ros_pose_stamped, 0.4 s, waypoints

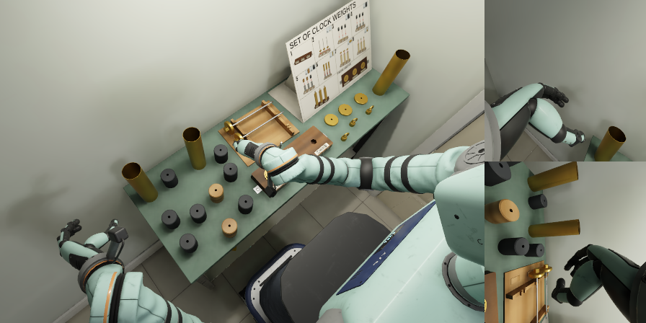R 466 -53 170, 32 -48 -82, 89 44 9, 10, tips 15 23 90, 14 56 92, 5 36 62. L 468 354 321, 63 -44 -64, -57 -82 0, 58, tips 13 -4 104, 20 -74 106, 6 -74 105. Base. Camera 186 235 866, 34 -31 -89, -65 -76 2
right_pose: {position: {x: 0.4657, y: -0.0525, z: 0.1704}, orientation: {x: 0.516, y: 0.801, z: -0.121, w: 0.278}}
right_gripper: {position: 0.0101}
right_thumb: {thumb_x: 0.0145, thumb_y: 0.0235, thumb_z: 0.0903}
right_index: {index_x: 0.0143, index_y: 0.0561, index_z: 0.0919}
right_middle: {middle_x: 0.0055, middle_y: 0.0363, middle_z: 0.0620}
left_pose: {position: {x: 0.4680, y: 0.3543, z: 0.3213}, orientation: {x: 0.864, y: -0.273, z: 0.403, w: 0.125}}
left_gripper: {position: 0.0578}
left_thumb: {thumb_x: 0.0128, thumb_y: -0.0039, thumb_z: 0.1042}
left_index: {index_x: 0.0197, index_y: -0.0744, index_z: 0.1056}
left_middle: {middle_x: 0.0055, middle_y: -0.0744, middle_z: 0.1053}
base: {forward: 0.0000, left: 0.0000, turn_left: 0.000}

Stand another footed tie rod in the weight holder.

right_pose: {position: {x: 0.5159, y: -0.0651, z: 0.1892}, orientation: {x: 0.586, y: 0.790, z: -0.056, w: 0.173}}
right_thumb: {thumb_x: 0.0146, thumb_y: 0.0235, thumb_z: 0.0903}
right_index: {index_x: 0.0141, index_y: 0.0565, index_z: 0.0919}
right_middle: {middle_x: 0.0055, middle_y: 0.0364, middle_z: 0.0622}
left_pose: {position: {x: 0.4681, y: 0.3541, z: 0.3214}, orientation: {x: 0.864, y: -0.274, z: 0.403, w: 0.125}}
left_gripper: {position: 0.0580}
left_thumb: {thumb_x: 0.0130, thumb_y: -0.0038, thumb_z: 0.1041}
left_index: {index_x: 0.0196, index_y: -0.0746, index_z: 0.1056}
left_middle: {middle_x: 0.0055, middle_y: -0.0746, middle_z: 0.1053}
base: {forward: 0.0000, left: 0.0002, turn_left: 0.000}
